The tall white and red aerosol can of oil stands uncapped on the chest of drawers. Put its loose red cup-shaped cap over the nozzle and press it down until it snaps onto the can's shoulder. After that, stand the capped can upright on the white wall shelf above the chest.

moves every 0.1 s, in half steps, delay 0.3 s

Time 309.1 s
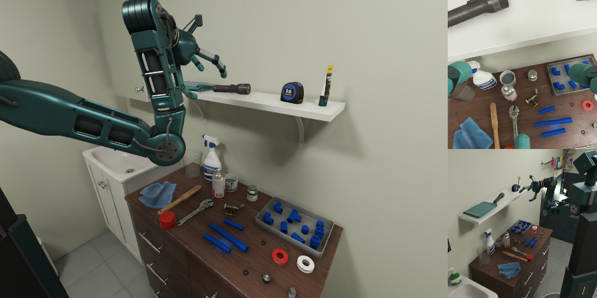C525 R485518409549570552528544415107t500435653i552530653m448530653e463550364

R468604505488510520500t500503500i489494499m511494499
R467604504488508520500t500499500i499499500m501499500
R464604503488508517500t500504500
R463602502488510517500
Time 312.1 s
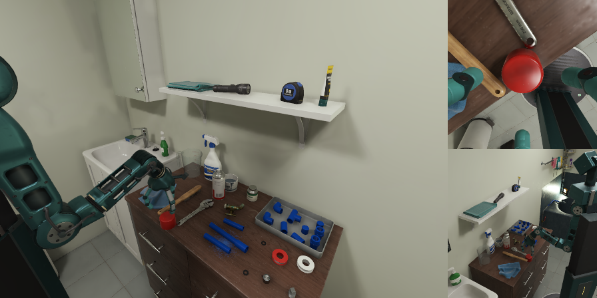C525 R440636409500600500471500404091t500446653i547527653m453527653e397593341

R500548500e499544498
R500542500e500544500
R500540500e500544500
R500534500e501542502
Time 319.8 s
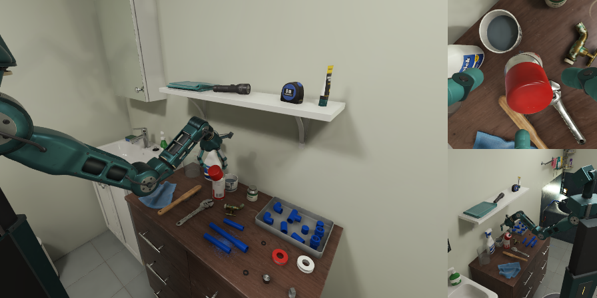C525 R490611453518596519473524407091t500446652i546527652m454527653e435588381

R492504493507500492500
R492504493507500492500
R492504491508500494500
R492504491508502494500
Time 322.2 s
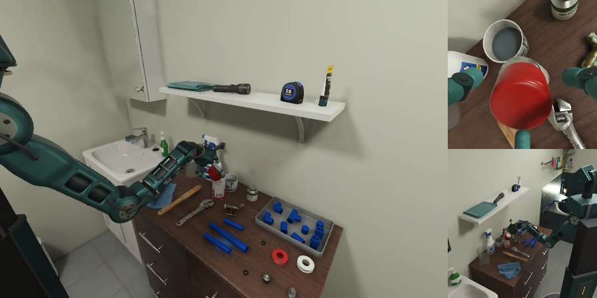C525 R489622451535587535479544413091t500446652i547527652m454527653e423601369

hold
Rt500505500i496497500m504498500
hold
Rt500505500i496497500m504498500
Rt500505500i496497500m504498500
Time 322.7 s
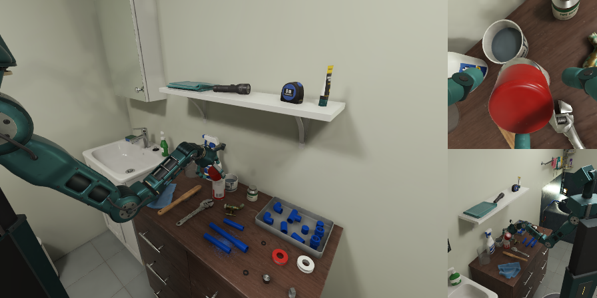C525 R489623452535587536479544413091t500446652i546527652m454527653e423601369

Rt500505500i496498500m504497500
Rt500505500i496498500m504497500
Rt500505500i496498500m504497500
Rt500505500i496498500m504497500
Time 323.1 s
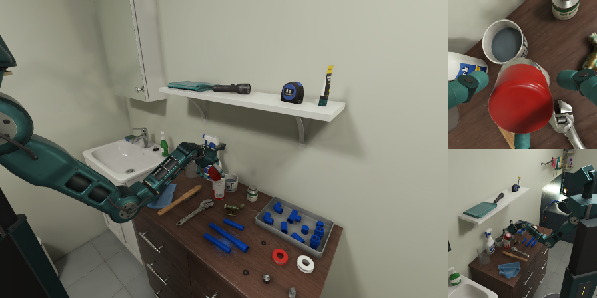C525 R489623452535587536479544413080t500452652i542524652m458524653e423601369

Rt500505500i496498500m504497500
Rt500505500i496498500m505497500
Rt500501500i496498500m505497500
Rt500499500i496498500m501500500
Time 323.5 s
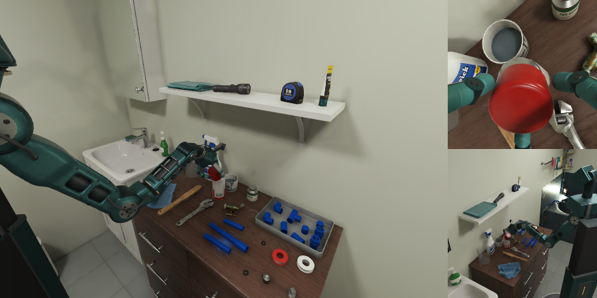C525 R489623451535587536479544413067t500459652i537521652m463521653e423601369

Rt500503499i496498499m504498499
Rt500510498i490494497m511494497
Rt500515496i485491495m517490494
Ri484490495m518489494
R500496500498500501500t500514496
R501490502495500504500
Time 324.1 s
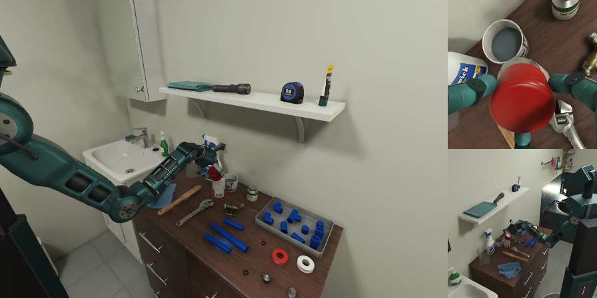C525 R489623452535587536479544413061t500462652i534519652m466520653e423601369

R504484505491500508500
R505484506486500514500
R509482508481500518500
R512482511478500520500
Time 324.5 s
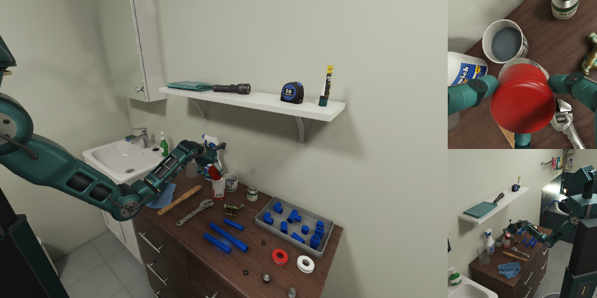C525 R489622452533588534478542412060t500462652i533519652m467519652e424600370

R513482513478500523500
R513486513476500524500
R514488511476500524500
R513490513478500520500
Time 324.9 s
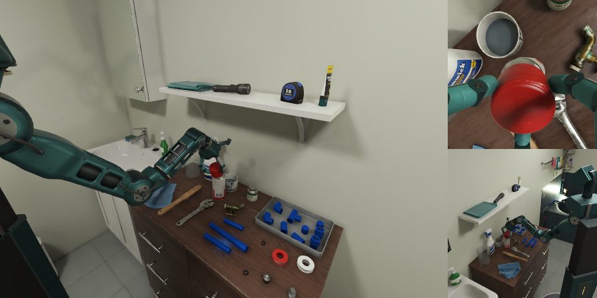C525 R491618453521595521474526407060t500462652i533519652m467519652e431592378

R512492511483500517500
R508494509487500513500
R505496503493500508500
R501498502497500503500
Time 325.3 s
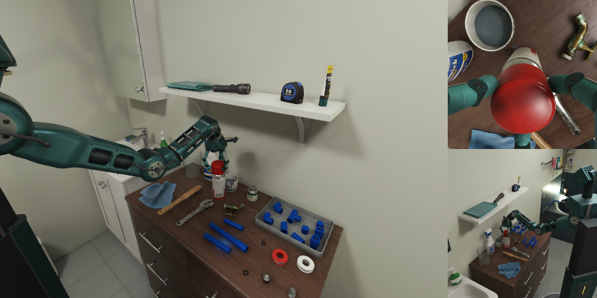C525 R493616455505600505471506405060t500462652i533519652m467519652e441578388

hold
hold
hold
R499512498t500516495i481488493m520487493
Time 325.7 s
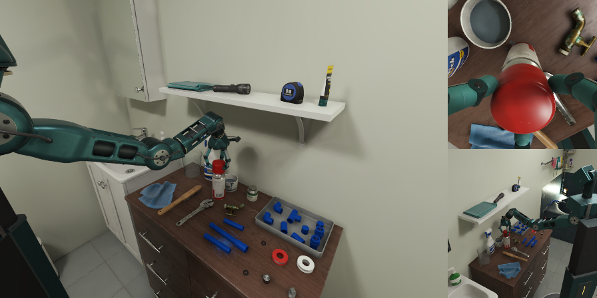C525 R494616456500600500471500404060t500463652i533519652m467519652e444570391

R497522500i480488493m521487492
R497526500t500517495i480488493m521487492
R498520501i480488493m521487492
R500518500i480488493m521487492
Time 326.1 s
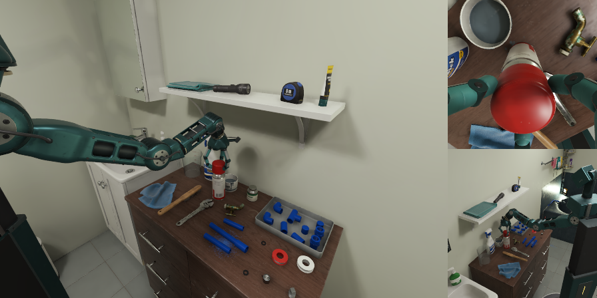C525 R494617456500600500471500404060t500463652i533519652m467519652e444570391

R501516502i480488493m521487492
R500514500
R500514500i480488493m521487492
R500520500m521487492
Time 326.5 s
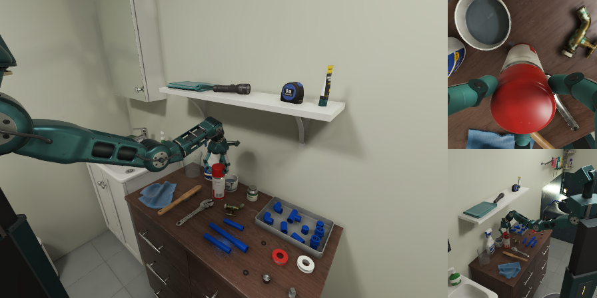C525 R493622456500600500471500404060t500463652i533519652m467519652e444571391

R500524500m521487492
R500526500m521487492
R500528500m520487493
hold
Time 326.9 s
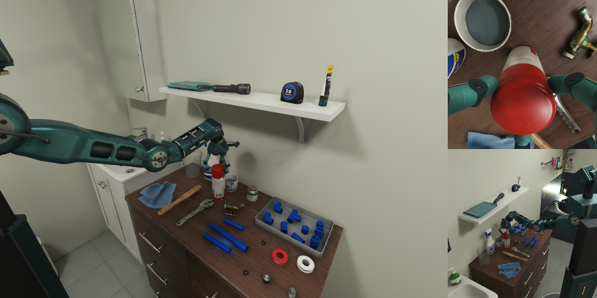C525 R493622456501600501471501404059t500463652i533519652m467519652e444571391

R500526500
R500518500
R500510500
R500502500
R500494500
R500490500
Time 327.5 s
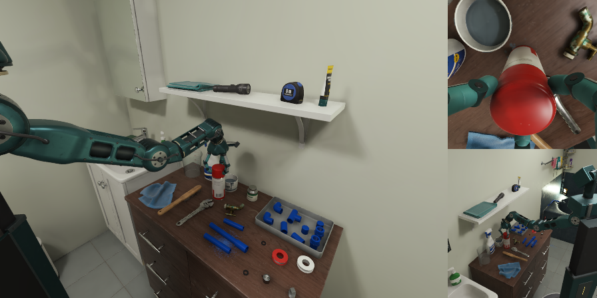C525 R493622456501600501471501404059t500463652i533519651m467519652e444571391

R500488500
hold
hold
hold
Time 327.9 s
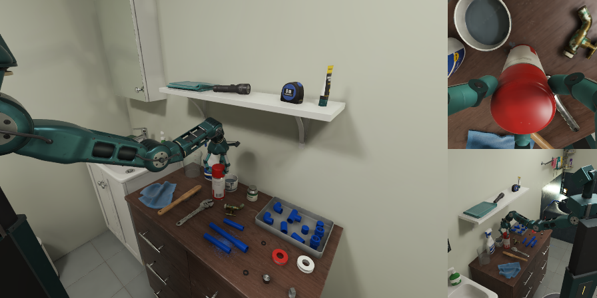C525 R493622457500600500471500404059t500463652i533519652m467519652e444571391

hold
R499492498
R497484497
R497482497
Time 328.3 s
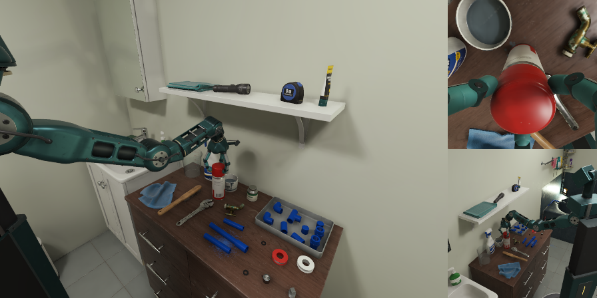C525 R493620457500600500471500404059t500463652i533519652m467519652e444571391

R499484498
R500496500
R501508502
R500520500
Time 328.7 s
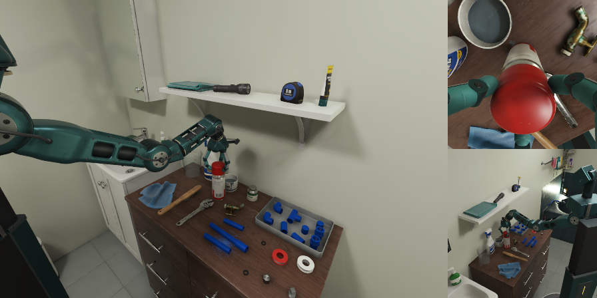C525 R493618456500600500471500404059t500463652i533519652m467519652e444571391

R500522500
R499520498
R500514500
R500514500
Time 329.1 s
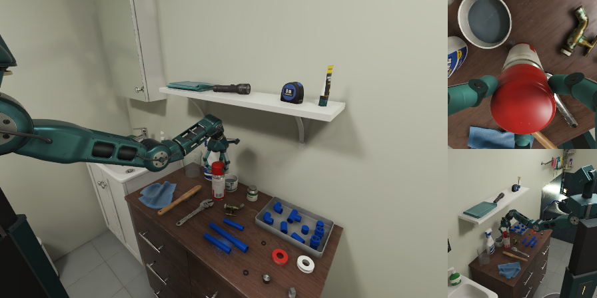C525 R493619456500600500471500404059t500463652i533519652m467519652e444571391

R500514500
R502520499
R502524499
R502528499
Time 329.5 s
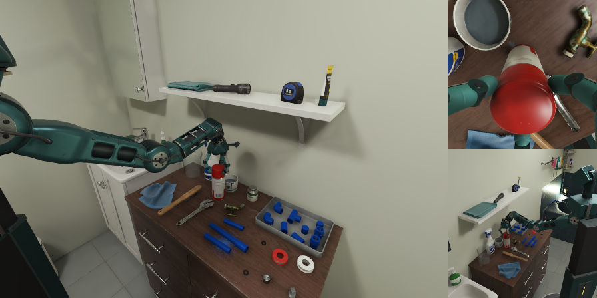C525 R493622456500600500471500404059t500463652i533519652m467519652e443571391

R502532499
R502534499
R500536500
R500536500
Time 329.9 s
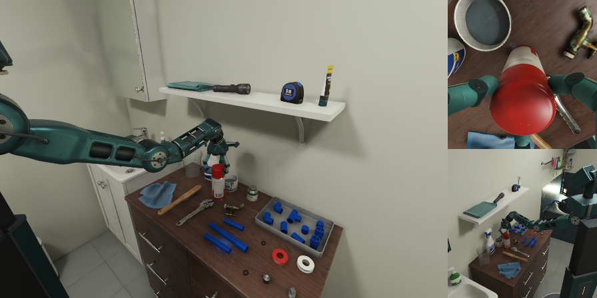C525 R493622456501600501471501404059t500463652i533519651m467519652e443571391

hold
hold
R502526499
R502518499
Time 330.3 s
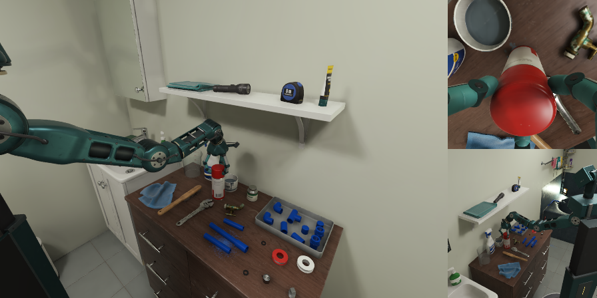C525 R493623456502600501471502404059t500463652i533519651m466519652e443571391

R502510499
R502504499
R502498499
R502492499
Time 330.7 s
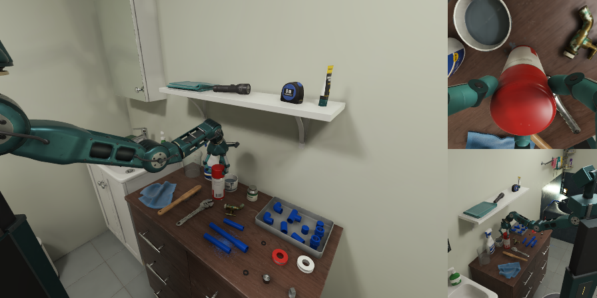C525 R493623456501600501471501404059t500463652i533519651m466519652e443571391

R500490500
R500488500
hold
hold
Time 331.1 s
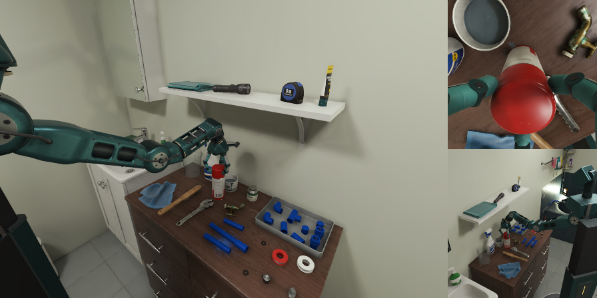C525 R493622456500600500471500404059t500463652i533519652m467519652e443572391

hold
R500496500
R500498500
R499502498
R499506498
R499508498
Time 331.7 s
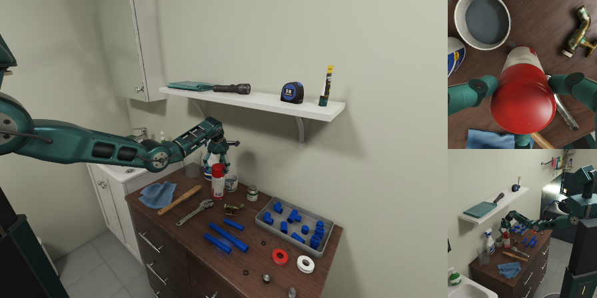C525 R493621456500600500471500404059t500463652i533519652m467519652e444571391

R500506500
hold
hold
hold
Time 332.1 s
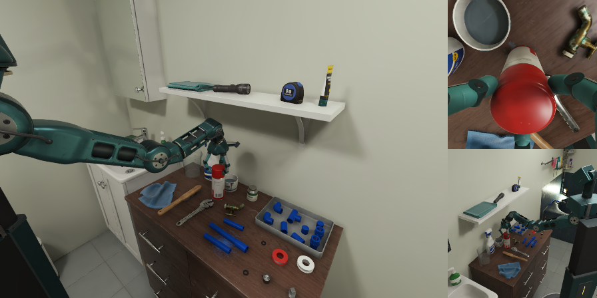C525 R493622456500600500471500404059t500463652i533519652m467519652e443572391

hold
R500500500t500508498i489494497m511494497
Rt500499500i499500500m501500500
R500498500502496496500i501500500m499500500
R499496498502490490500t500499500i501501500m499501500
R497494500504484486500t500499500i501501500m499501500
R496492498505480481500t500498500i502501500m498501500
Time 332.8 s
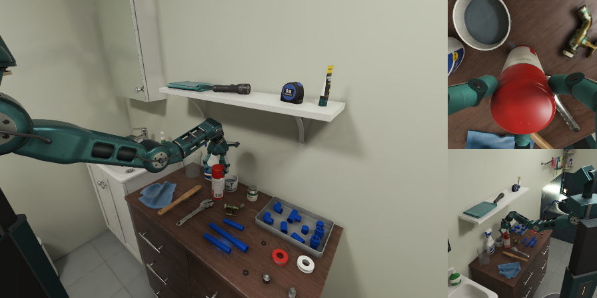C525 R493622456500600500471500404061t500462652i534519652m466520652e443571391

R497492497507478477500t500491500i507504500m493504500
R496494495508476475500t500486501i512507501m487508500
R495498494509476472500t500482500i515509500m483510499
R495504494509474472500t500482500i516509500m484509500
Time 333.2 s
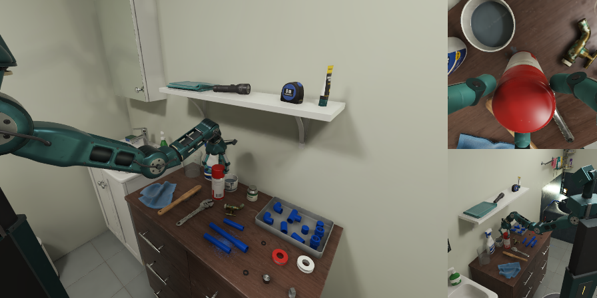C525 R493621456510599503481505402066t500460652i536521652m463521652e441577389

R495510494507474474500t500483500i515508500m487507500
R494514492507476474500
R494522492507476474500t500495500
R495526491507474474500
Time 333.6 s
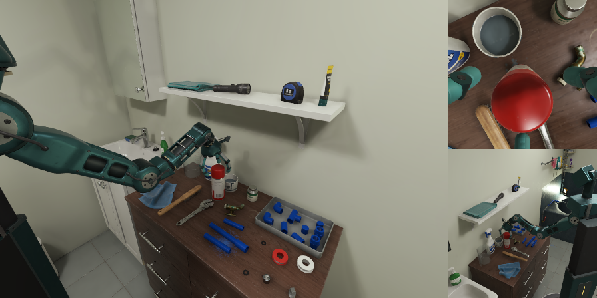C525 R492620456528595513500513401103t500441652i551529652m447531652e435586383

R498530491507474474500
R500532490507474474500
R501534492507474474500
R504536492507474474500
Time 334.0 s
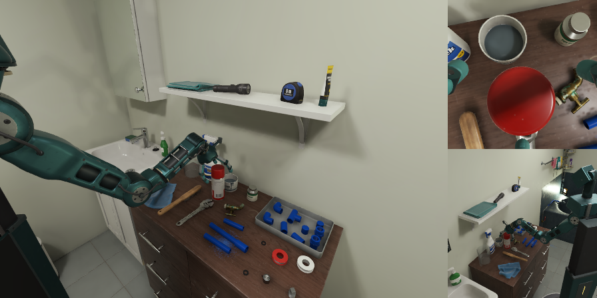C525 R492624454542588523521516404123t500431653i560535653m440535652e429594376

R508538494507474474500
R513536497506474472500
R517534502506474472500
R518532503506476472500
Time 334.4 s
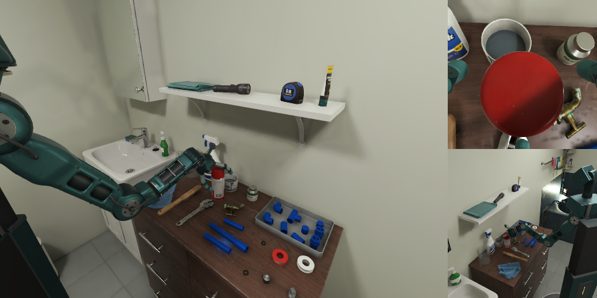C525 R492631453552577537542514410123t500431653i560535653m440535652e425600369

R518528509506476472500
R514522511504478476500
R513514513503482482500
R509508511501488486500
